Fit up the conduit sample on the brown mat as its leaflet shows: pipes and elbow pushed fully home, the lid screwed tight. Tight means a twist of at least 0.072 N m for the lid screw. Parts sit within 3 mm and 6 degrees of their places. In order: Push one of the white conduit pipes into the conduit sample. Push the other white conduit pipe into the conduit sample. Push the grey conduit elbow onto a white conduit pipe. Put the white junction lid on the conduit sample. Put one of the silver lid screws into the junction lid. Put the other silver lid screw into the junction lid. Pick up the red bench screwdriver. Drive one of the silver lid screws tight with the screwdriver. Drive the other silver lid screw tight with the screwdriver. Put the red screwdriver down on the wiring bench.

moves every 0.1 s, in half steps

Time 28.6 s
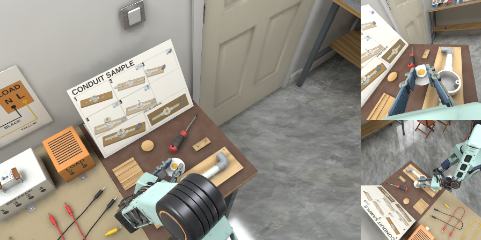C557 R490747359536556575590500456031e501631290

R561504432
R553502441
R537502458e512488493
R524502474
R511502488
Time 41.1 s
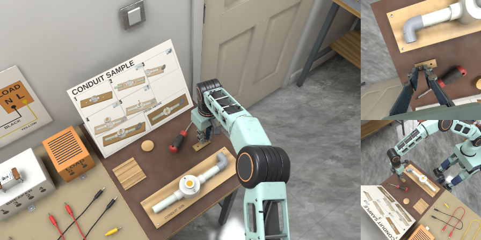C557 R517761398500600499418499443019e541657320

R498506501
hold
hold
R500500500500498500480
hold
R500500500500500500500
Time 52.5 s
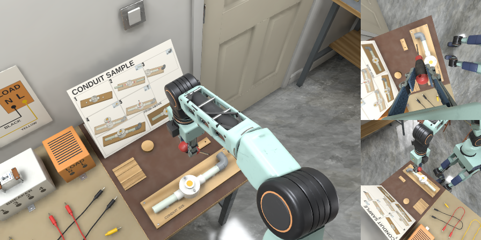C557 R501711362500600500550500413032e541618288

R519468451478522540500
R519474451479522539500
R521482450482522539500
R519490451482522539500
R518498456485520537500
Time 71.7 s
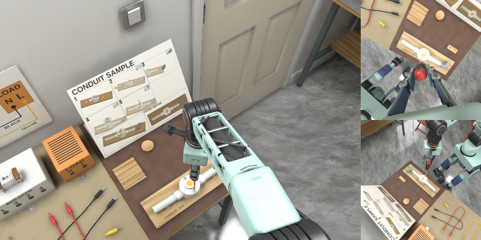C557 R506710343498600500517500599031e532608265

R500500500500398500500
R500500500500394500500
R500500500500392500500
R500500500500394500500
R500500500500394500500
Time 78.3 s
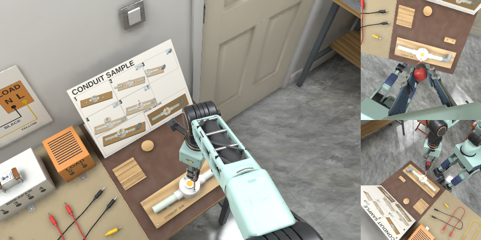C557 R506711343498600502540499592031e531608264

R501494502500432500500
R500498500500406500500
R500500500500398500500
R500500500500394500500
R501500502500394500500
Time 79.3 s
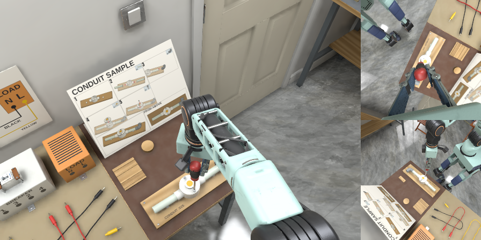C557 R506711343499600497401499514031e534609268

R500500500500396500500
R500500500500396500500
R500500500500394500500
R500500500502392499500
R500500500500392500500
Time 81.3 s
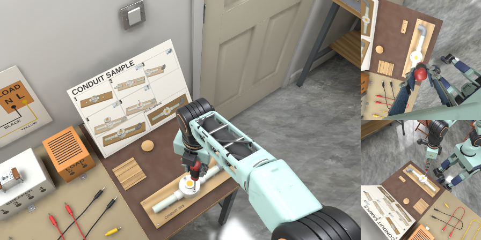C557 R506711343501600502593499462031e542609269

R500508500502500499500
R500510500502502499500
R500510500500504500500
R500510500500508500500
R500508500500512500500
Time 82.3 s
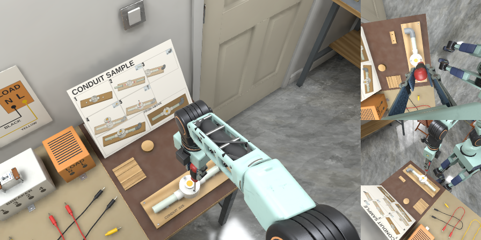C557 R506713343503600501560499420031e540609270

R498506501500606500500
R500506500500608500500
R500506500500606500500
R500506500500606500500
R500506500500606500500
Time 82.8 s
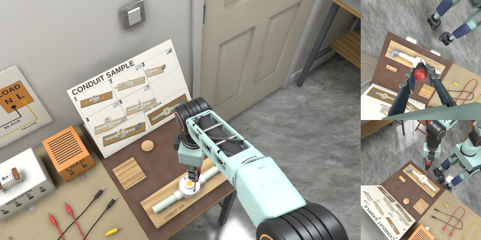C557 R506713344503600498466499406031e537609271

R500506500500606500500
R500506500500606500500
R500506500500606500500
R502506499500606500500
R502506499500608500500
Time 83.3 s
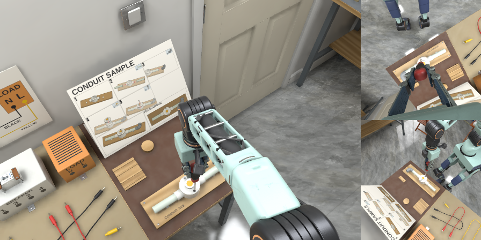C557 R506713344500600497402500478031e534609270

R500506500498606501500
R500506500498606501500
R500506500500606500500
R500506500500606500500
R500506500500606500500
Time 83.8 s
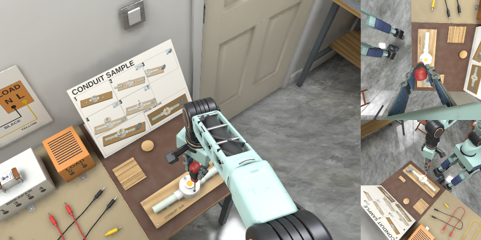C557 R506713344498600497422500562031e532609268

R499506498500606500500
R499506498500606500500
R500506500501608502500
R500506500501602502500
R500506500500584500500
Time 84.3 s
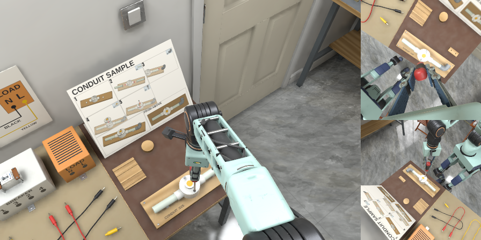C557 R506713344497600501518500598031e530608265

R500506500500560500500
R500506500498532501500
R500506500500512500500
hold
hold
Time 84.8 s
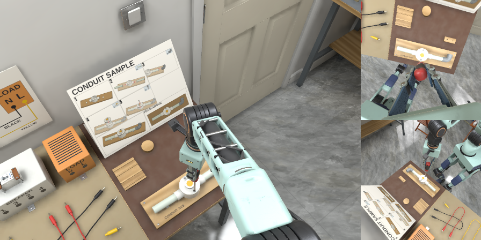C557 R506713344497600502545499589031e530608265

R502498499
R502490499498498501500
R500484500498482501500
R500486500500462500500
R500494500500432500500
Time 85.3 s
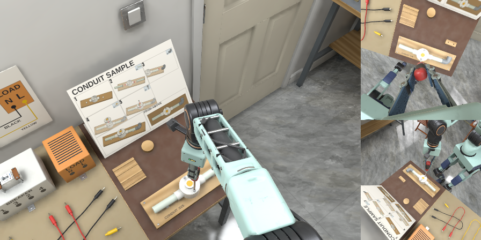C557 R506711344497600501532500595031e530607264

R500498500500408500500
R500500500500398500500
R498500501500394500500
R500500500502394499500
R500500500502394499500
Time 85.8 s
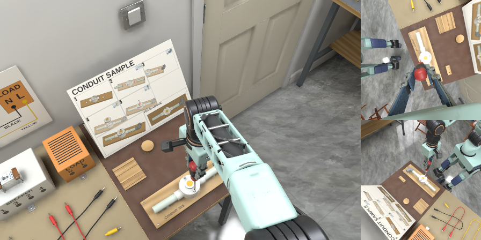C557 R506711344497600498442500581031e532608266

R500500500500394500500
R500500500500394500500
R500500500500394500500
R500498500500394500500
R500500500499394498500e512504509
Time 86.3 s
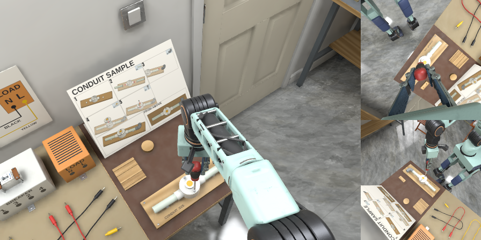C557 R506711344499600496400499494031e533609268

R498500501500394500500
R500500500500394500500
R500500500500394500500
R500500500502394499500
R500500500500396500500
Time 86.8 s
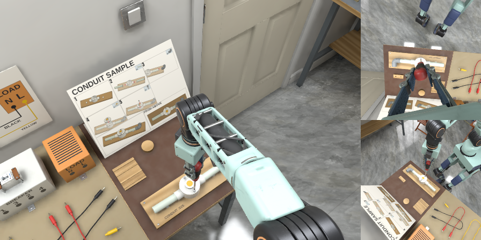C557 R506711344502600498452499413031e536609269

R499500498500394500500
R500500500500394500500
R500498500500394500500
R500500500500394500500
R500500500500394500500
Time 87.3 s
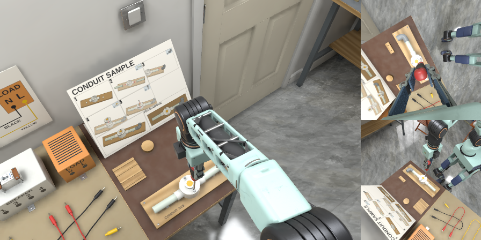C557 R506711344503600500539499408031e538609269

R502500499500398500500
R502500499502416499500
R500500500500440500500
R499498498500468500500
R500500500500490500500
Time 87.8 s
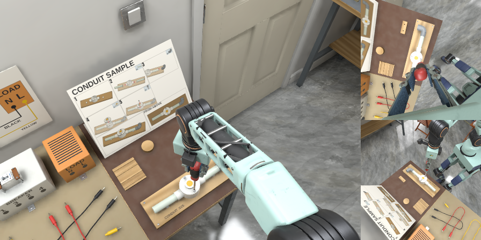C557 R506711343502600502592499461031e540608268

hold
hold
R500504500
R500508500502500499500
R500512500502502499500
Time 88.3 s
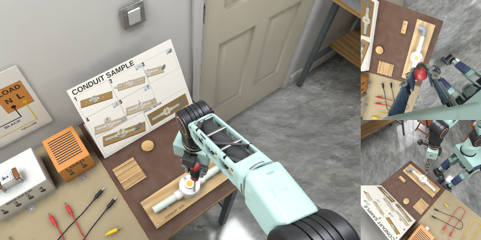C557 R506712343502600503592499462031e540608268

R500510500502504499500
R500510500500508500500
R500508500500512500500
R500508500500522500500
R500508500500538500500
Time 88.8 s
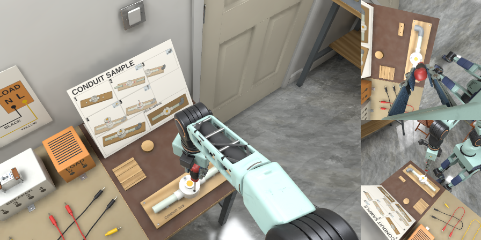C557 R506713343503600503586499449031e540609269

R500508500500564500500
R500508500500588500500
R500508500500600500500
R500508500498600501500
R500508500499602503500
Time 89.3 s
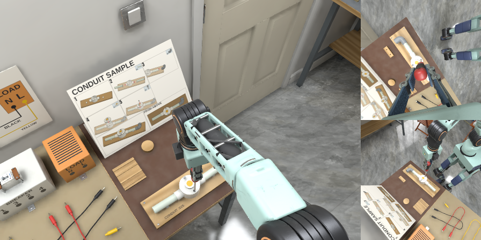C557 R506713344504600500519499402031e537609270

R500508500500602500500
R500508500500600500500
R500508500500600500500
R502508499498602501500
R502508499498602501500
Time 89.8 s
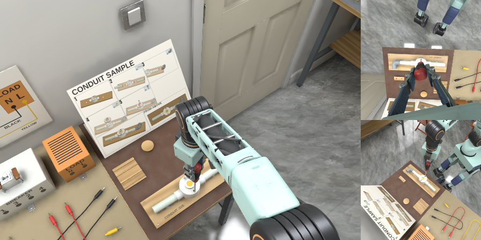C557 R506713344502600497432499427031e534610271

R500508500498600501500
R499508498498600501500
R499508498498600501500
R499508498498598501500
R499508498498582501500
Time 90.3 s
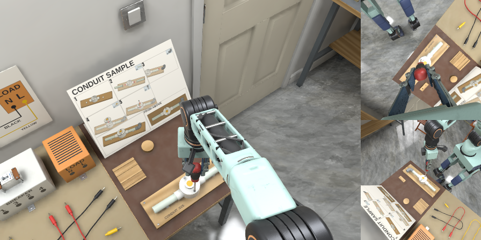C557 R506713344499600496400499501031e533609270

R499508498500560500500
R500508500500534500500
R500508500
hold
hold
R500498500
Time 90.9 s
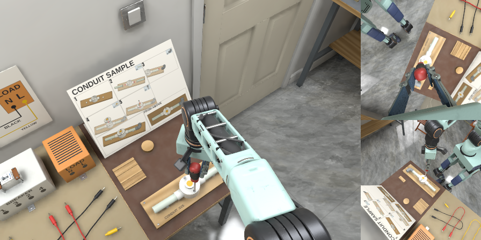C557 R506713344498600496404500527031e532609269

R500490500
R500478500
R500468500500500500500
R498464504501484502500
R495476503501462502500
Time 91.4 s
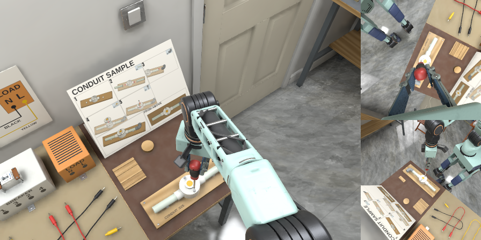C557 R506708344498600496403499523031e532609268

R491496512500430500500
R489496516499402498500
R489498516499392498500
R487498517500392500500
R487500517500392500500e509508523
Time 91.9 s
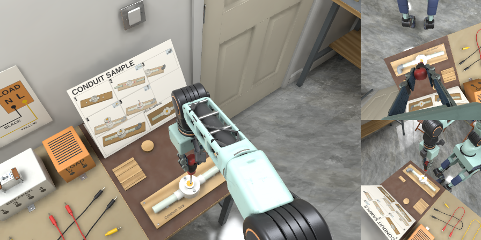C557 R503707348502600496419499441031e533611273

R487502517500390500500
R487504517500390500500
R487506517502390499500
R489508516502392499500
R489510516500396500500
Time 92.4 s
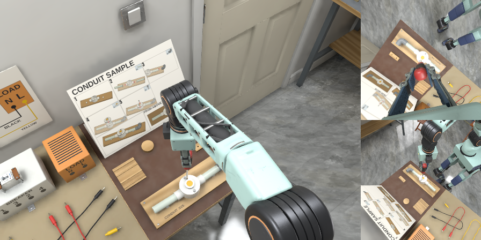C557 R499709353505600499510499400031e535613278

R490508514500412500500
R494506509500438500500
R498502504501468502500
R499500503501490502500
R500500500500498500500
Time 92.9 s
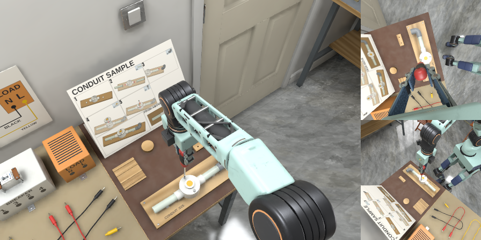C557 R498710355504600502556499417031e536614280

hold
hold
R500504500
R500508500502498499500
R500510500502500499500
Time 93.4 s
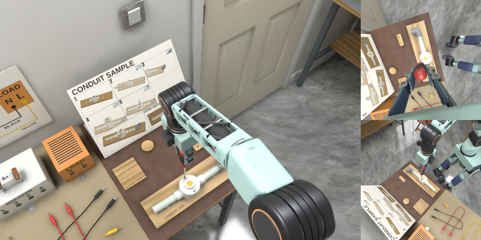C557 R498711355504600502556499417031e536614281

R500508500500504500500
R500508500500508500500
R500508500500512500500
R500508500500524500500
R501508502498542501500
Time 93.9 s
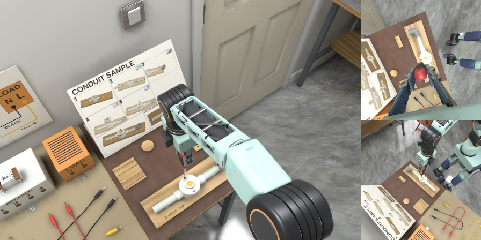C557 R497712355505600502547500412031e535614281

R501508502498572501500
R500508500500598500500
R500508500500608500500
R500508500500610500500
R500508500500612500500
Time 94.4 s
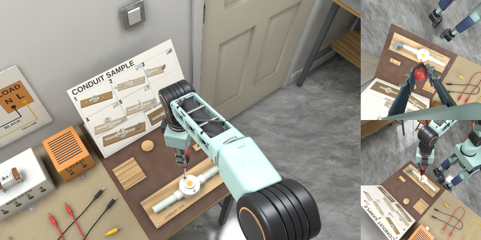C557 R498712355504600498463499407031e532615282

R500508500499612498500
R500508500498612501500
R500508500498610501500
R500508500498612501500
R499508498500610500500
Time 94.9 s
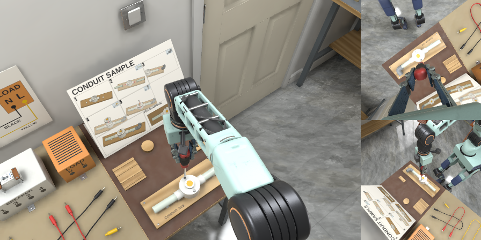C557 R498712355500600494401499485031e528615281

R499508498500610500500
R500508500498610501500
R500508500498612501500
R500508500500612500500
R499508498500612500500
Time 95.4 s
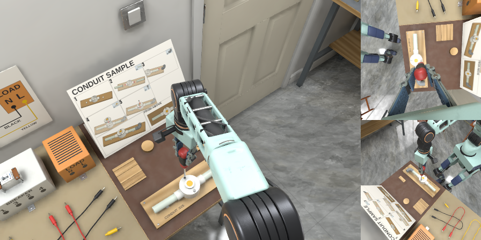C557 R498712355496600497436500577031e525614278

R500508500500612500500
R500508500498612501500
R499508498500608500500
R499508498500588500500
R499508498500562500500
